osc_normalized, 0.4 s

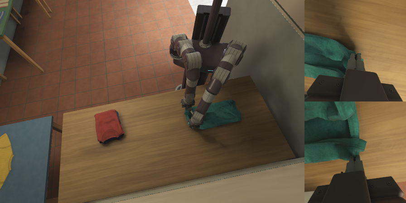R 387 -47 865, -1 2 -100, 41 -91 -2, 5. L 528 27 866, -1 2 -100, 42 -91 -2, 5. Base. Camera 940 -102 2073, -41 -17 -90, -24 97 -7

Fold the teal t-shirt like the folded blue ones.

[-0.009, 0.016, 0.025, 0.009, 0.004, 0.000, 0.85, -0.009, 0.016, 0.025, 0.006, -0.002, 0.000, 0.86, 0.000, 0.000, 0.000]
